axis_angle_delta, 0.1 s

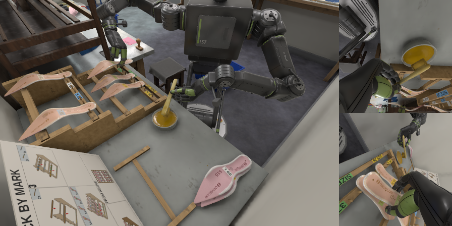R 272 -443 946, 40 -22 -89, 43 90 -3, 43, tips 16 14 126, 21 71 125, 5 72 125, -10 40 66, -22 39 60. L 395 -131 906, 11 -99 -6, 28 -3 96, 4, tips 14 -38 124, 21 -55 122, 4 -59 125, -12 -55 120, -28 -65 110. Base. Camera 924 -16 1387, -65 -16 -75, -23 97 -1

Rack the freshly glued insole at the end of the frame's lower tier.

right position: -2.1 -3.6 -0.6; rotation: 0.02 0.00 -1.00 4.0; gripper: 2.8; thumb: 0.1 1.5 -0.2; index: 0.0 -0.9 -0.2; middle: 0.0 -0.7 -0.2; ring: 0.0 0.0 0.0; little: 0.1 0.0 0.0
left position: 0.0 0.0 0.0; gripper: 0.0; thumb: 0.2 -1.4 -0.5; index: -0.1 0.7 -0.3; middle: 0.0 0.0 0.0; ring: 0.1 0.2 -0.1; little: 0.0 0.0 0.0
base: 0.0 0.0 0.0
